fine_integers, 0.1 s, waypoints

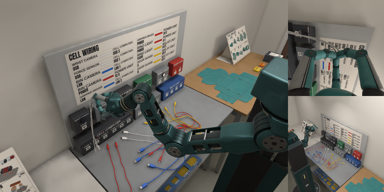R 320 -616 426, 19 -97 -17, -40 -23 89, 0, tips 0 -7 138, 8 4 138, -6 4 137. Base. Camera 676 12 976, -57 -55 -61, -70 72 1
31982,-61562,42599,17481,-2270,4710,0,0,-678,13760,764,441,13768,-643,371,13747,0,0,0

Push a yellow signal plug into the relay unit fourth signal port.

33452,-62532,42369,18631,-5127,5240,481,0,644,12590,-1146,-607,11970,1149,-666,12053,55,0,-7
